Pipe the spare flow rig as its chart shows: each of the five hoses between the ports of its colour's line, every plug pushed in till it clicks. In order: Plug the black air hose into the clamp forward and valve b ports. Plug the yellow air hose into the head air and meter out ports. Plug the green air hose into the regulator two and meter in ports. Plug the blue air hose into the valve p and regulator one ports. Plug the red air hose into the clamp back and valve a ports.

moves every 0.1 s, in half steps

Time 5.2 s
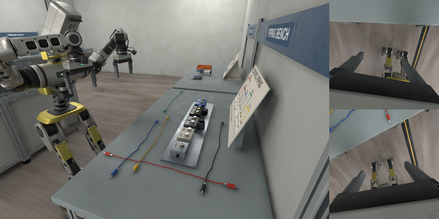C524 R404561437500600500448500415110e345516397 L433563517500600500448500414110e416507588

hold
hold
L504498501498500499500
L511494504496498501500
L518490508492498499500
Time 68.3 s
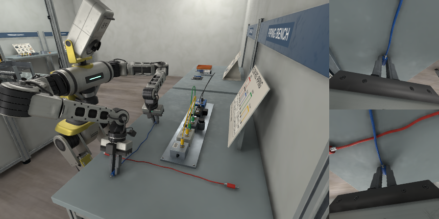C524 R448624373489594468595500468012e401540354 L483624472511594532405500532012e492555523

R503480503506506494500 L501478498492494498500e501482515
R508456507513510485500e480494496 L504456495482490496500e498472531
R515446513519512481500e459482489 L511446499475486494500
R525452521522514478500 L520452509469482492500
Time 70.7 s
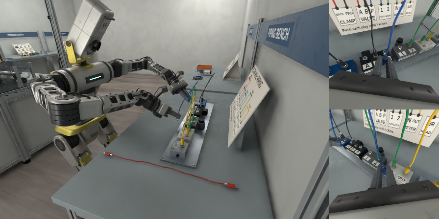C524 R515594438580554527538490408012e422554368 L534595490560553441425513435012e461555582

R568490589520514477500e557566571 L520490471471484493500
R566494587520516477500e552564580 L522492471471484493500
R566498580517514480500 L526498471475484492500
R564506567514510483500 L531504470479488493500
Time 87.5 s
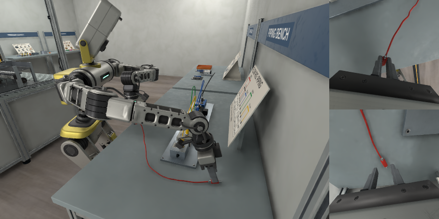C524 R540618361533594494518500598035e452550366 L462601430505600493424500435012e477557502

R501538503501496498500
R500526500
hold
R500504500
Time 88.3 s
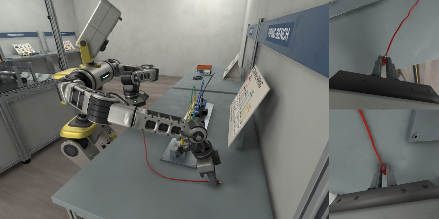C524 R540624361534594495516500599013e452553366 L461601430505600493424500435012e477557502

hold
L500500500
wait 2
R496484499501510503500 L502498507500504500500
R490462497502520507500 L503496516500508500500
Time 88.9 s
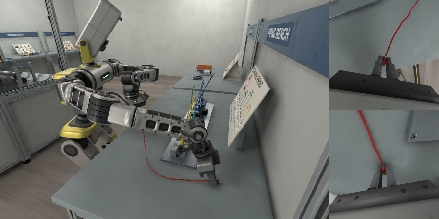C524 R540623361533594494519499598012e452552366 L462601430505600493423500436012e477557503

R485444493502528507500e498462499 L505492525500510500500
R475438494501534509500 L507492532500512500500
R458444495503536509500 L510492545500516500500
R444454497505536510500 L515490557500516500500
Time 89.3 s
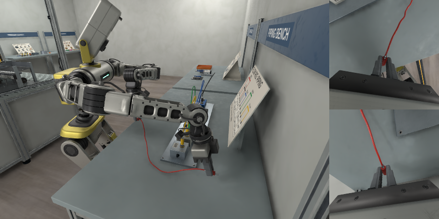C524 R534610360525596489542500591012e449544364 L463599438505600493418500443012e479557510

R435462500507534511500 L517488564500516500500
R430464502509534511500 L520490569502516501500
R426466501510536509500e452474472 L519490571502516501500
R428466502508536509500 L519490571502518501500
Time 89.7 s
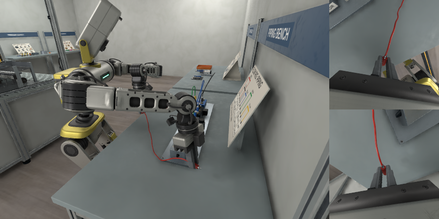C524 R519602360516598489565498576012e439538358 L467597452504600492411500454012e482558525

R430470507508536509500 L519490571503516499500
R435474513508536509500 L520490569503514499500
R442476517509534505500 L520492568503512497500e493486567
R450480524508534501500 L521494566503510497500e490466570
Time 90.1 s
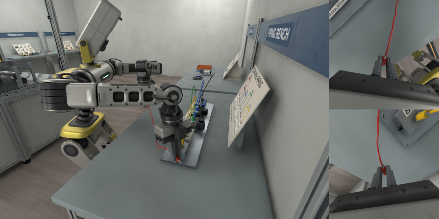C524 R505596362508599491583498556012e430536353 L472595468504600493407502464012e481557541

R457486530509536499500 L521492564504508495500e487470567
R461490536507536498500 L523492564506508496500e484486562
R464492539506536496500 L523494564506506496500
R466494539506536496500 L523494564506504494500
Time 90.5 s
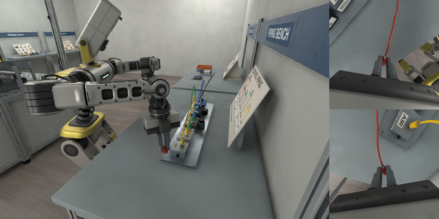C524 R496593370509599494595494531012e423537350 L476593482507600496405506470012e477552555

R468494540508536494500 L521494564506506494500
R470494541508538494500 L524492562506506494500
R468494540506538494500 L524492562506504494500
R468492540506536494500 L524494562504504493500
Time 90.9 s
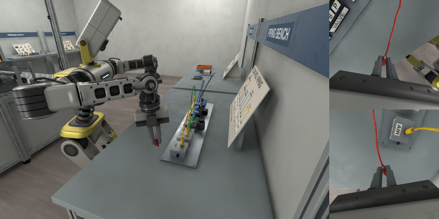C524 R489592378512599496599488503012e418539348 L482592496512599500404512474012e472552567

R472492541508536494500 L524494562504504493500
R474494546508534494500 L526494561502504492500
R480494550511532493500e492492499 L533492559499504491500
R486490556514532490500 L538490557492502491500
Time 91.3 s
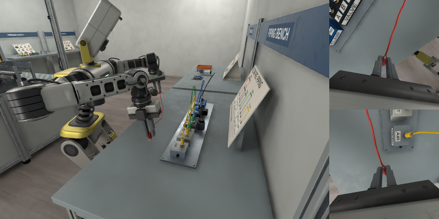C524 R483590388517599498596483477012e415539347 L488590510518598500404518478012e463552579

R494488563516530488500 L543490554489500490500
R501490570517528487500 L548490551485498489500
R506490573519528485500 L554488549480496489500
R509488576520528483500 L556486548477496488500
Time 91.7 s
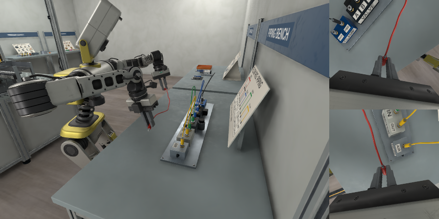C524 R483588403527596506586478453012e418536348 L498588521525596489406522474012e452554589

R513486578521526481500 L556486548475496488500
R515484578523524482500e528474517 L556486548475496488500
R516484579523524482500e533468521 L557486546475496488500
R519484578521526480500 L555484543475494488500
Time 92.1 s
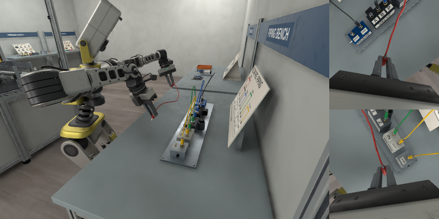C524 R486585421542590514572476434012e425531352 L511585532534590472409525467012e442555595

R523482577521524480500 L552482542474492489500
R529480579521522480500 L550480539474490489500
R533478580522522478500 L550478539472490489500
R535478581522522478500e563470558 L549478537471488491500
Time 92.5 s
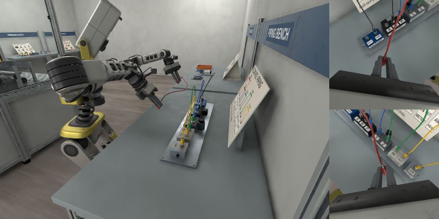C524 R492581438559579518555477420012e437525361 L522581541543579457413524456012e437556598

R537476579522522478500 L548476534471488491500
R542476579520522477500 L544476533471488491500
R544476579520520477500 L542476526471488491500
R548476579519518479500e558494582 L541478515473488491500
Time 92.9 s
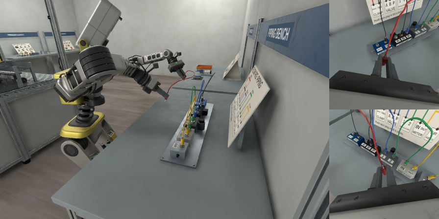C524 R501575456574565518538483409012e452521377 L532575548553565446419518444012e436557598

R554478579517516480500e552496586 L537478502475488492500
R558478582514514482500e549504588 L534478492477488493500
R561478583514512482500e543510588 L531480481479488493500
R566482580514512483500e537514588 L528482473481488494500
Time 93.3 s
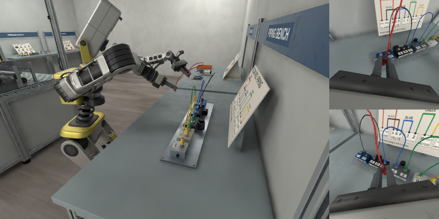C524 R514571474584552516525489404012e463521396 L540570546561552440426512434012e438558597

R569482579514512483500e531518586 L527482469481488494500
R569482579513510485500e525522586 L527482469481488494500
R568490575511508485500e520528582 L527490469482490496500
R565500565509508486500e515532576 L528500471484492497500
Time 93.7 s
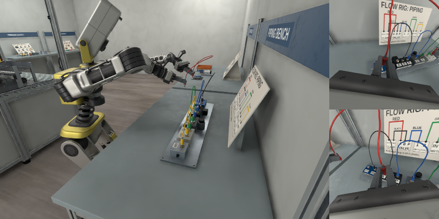C524 R529567492590540514516496401012e468526416 L546567540568541440432505427012e441560595

R562518548508506490500e512538559 L532520473487492496500
R558540529507504492500e512546542 L535540476490494497500
R554564509e512552527 L540564479494496498500
R550580495501502498500e512558516 L542578480
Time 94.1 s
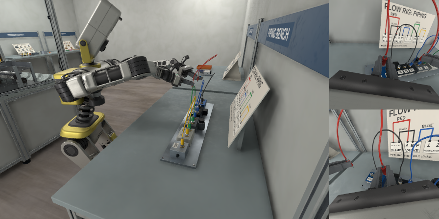C524 R541575500593534512513501401012e471536427 L554576534572535440436500424012e447565591

R546586488e509556511 L540584481
R541584490e506554514 L536580480
R537574495 L529572482
R530562499 L522560484
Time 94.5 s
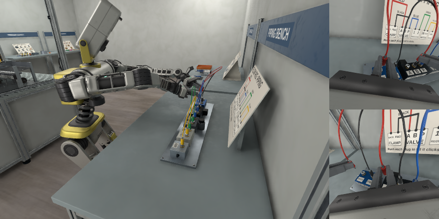C524 R550593499593534511512501401012e472548431 L562593530572534440436500423012e453574584

R517542499 L512540489
R504524499 L504524495
R501510498 L502510501
hold
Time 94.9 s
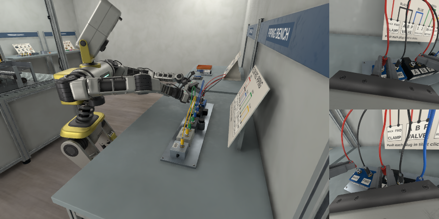C524 R552599499593534511512500401012e472553432 L563599528572534440436500423012e455577582

hold
hold
hold
hold
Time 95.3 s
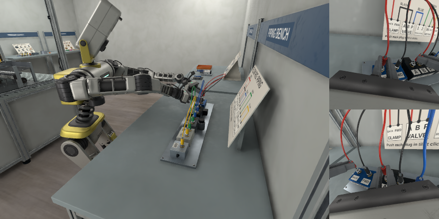C524 R553599498593534511512500401012e472553432 L564599528572535440436500423012e455577582

hold
hold
hold
hold
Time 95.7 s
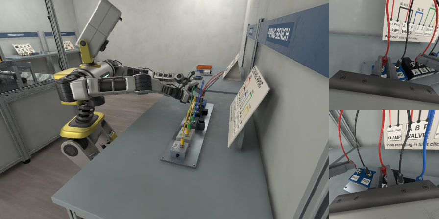C524 R553599498593534511512500401012e472553432 L564599528572535440436500423012e455577582

hold
R500504500 L499504497
R498510499 L499510497
R498514499 L499514497
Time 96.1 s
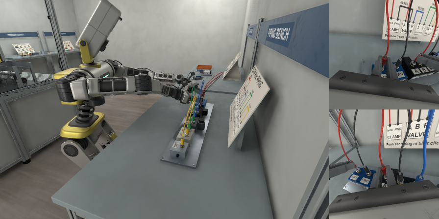C524 R552601498593534511512500401012e472554432 L563601528572535440436500423012e455578582

R500516500 L500514500
R500518500 L500518500
R500522500 L500522500
R500530500 L498530499
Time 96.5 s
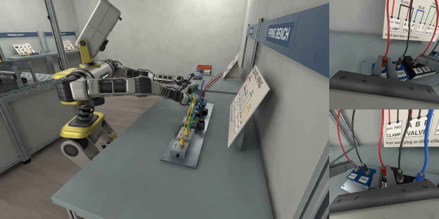C524 R552603498594532511512500401012e472556433 L563603528573533440436501423012e454580581

R500534500 L498538499e502510494
R500540500 L498542499e502508494
R500546500e498530499 L501548498e502510492
R500540500e499528497
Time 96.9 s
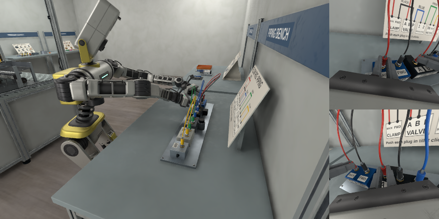C524 R552605498595530511512500401012e472559433 L563605528574531440436501423012e454582580

R500538500
R502532501 L501532498
R502522501 L501522498
R502510501 L501510498
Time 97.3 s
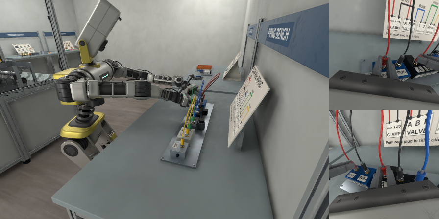C524 R552605498594531511512500401012e472560432 L563605528573532440436501423012e454581580

R500498500 L499498497
R500496500 L499496497
hold
hold
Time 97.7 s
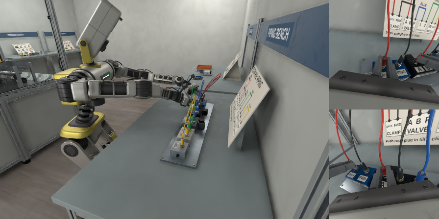C524 R553605498593534511512500401012e472559431 L564605528572535440436500423012e454580581

hold
L498496499
hold
hold
hold
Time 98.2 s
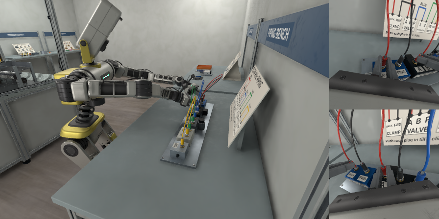C524 R553605498593534511512500401012e472559431 L564605528572535440436500423012e454579581

R498496499501500498510 L498496499498500499510
R498496499501500498509 L498496499498500499509
hold
hold
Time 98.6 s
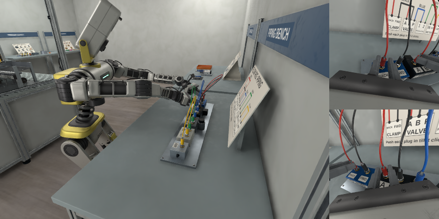C524 R552604498594533511512501401021e472558431 L563604528572534440436500423021e454580581

R498502499 L497502503
R484498499 L488498511
R468494496 L477494520
R454492493e504482480 L463490530
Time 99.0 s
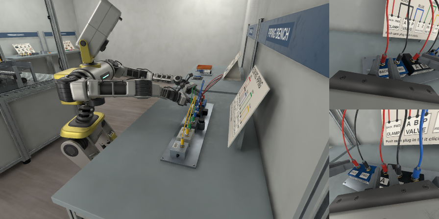C524 R547603497594534511512501401021e473558429 L560603531572534440436500423021e452579583

R442488492e504474476 L454488540
R430480488e505474472 L452478552
R426472482500500500538e502468467 L453472560500502500538
R421466477 L453466567
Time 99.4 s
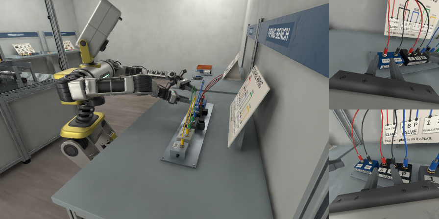C524 R532598494593533512513501401049e473551423 L549598543572534440436500423046e441575592

R421466477 L455466567
R431468480 L459466560
R443472481e498478487 L468472548
R461482485e498482493 L479482533
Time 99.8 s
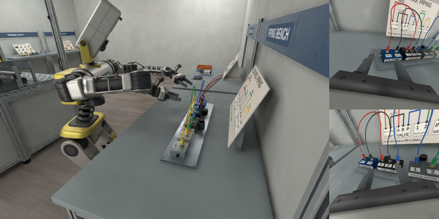C524 R518591490594533512512501401059e473546417 L541591555572534439436500424059e431568598

R477490493 L487490521
R490496497
hold
hold
hold
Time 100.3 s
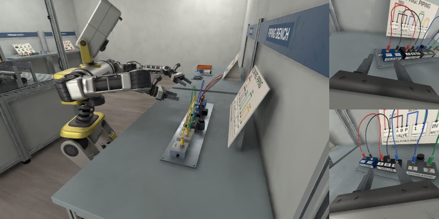C524 R516590489594533512512501401059e473545416 L540590557572534439435500424059e429567599

hold
hold
R501502503
hold
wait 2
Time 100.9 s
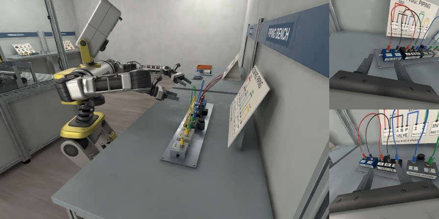C524 R516591490594533512512501401059e473545417 L540590557572534439435500424059e429567599

hold
hold
hold
hold
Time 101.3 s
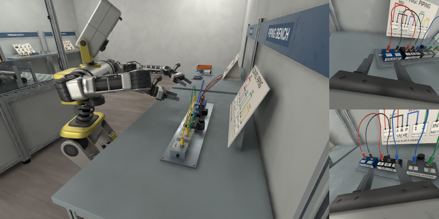C524 R516591490593533512512501401059e473545417 L540590557572534439435500424059e429567599

hold
hold
hold
hold
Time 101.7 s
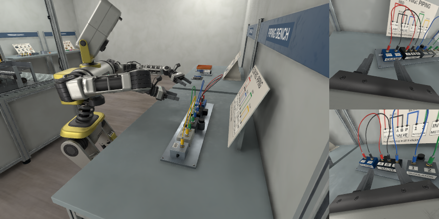C524 R516591490593533512512501401059e473545417 L540590557572534439435500424059e429567599

done
